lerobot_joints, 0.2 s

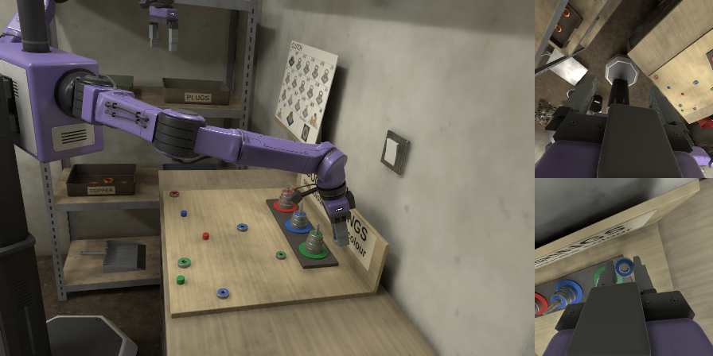R joints 80 94 87 63 -70 -71 36, 393 -784 973, 23 -24 -94, -72 -70 0, 34. L joints 150 7 48 69 12 -115 79, 491 50 1317, 0 0 -100, 0 -100 0, 94. Torso joints 818. Base. Camera -412 -1122 1481, 74 54 -40, 62 -78 11
{"right_j1.pos": 79.8, "right_j2.pos": 93.7, "right_j3.pos": 87.4, "right_j4.pos": 63.0, "right_j5.pos": -69.7, "right_j6.pos": -70.9, "right_j7.pos": 36.1, "right_grip.pos": 36, "left_j1.pos": 150.1, "left_j2.pos": 6.5, "left_j3.pos": 48.3, "left_j4.pos": 68.8, "left_j5.pos": 12.2, "left_j6.pos": -115.3, "left_j7.pos": 79.0, "left_grip.pos": 100, "t1.pos": 818.1, "forward.pos": 0.0, "left.pos": 0.0, "turn_left.pos": 0.0}

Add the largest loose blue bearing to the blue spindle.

{"right_j1.pos": 73.4, "right_j2.pos": 96.7, "right_j3.pos": 98.6, "right_j4.pos": 74.5, "right_j5.pos": -70.6, "right_j6.pos": -76.5, "right_j7.pos": 40.9, "right_grip.pos": 25, "left_j1.pos": 150.1, "left_j2.pos": 6.6, "left_j3.pos": 48.2, "left_j4.pos": 69.1, "left_j5.pos": 12.1, "left_j6.pos": -114.9, "left_j7.pos": 78.8, "left_grip.pos": 100, "t1.pos": 819.0, "forward.pos": 0.0, "left.pos": 0.0, "turn_left.pos": 0.0}
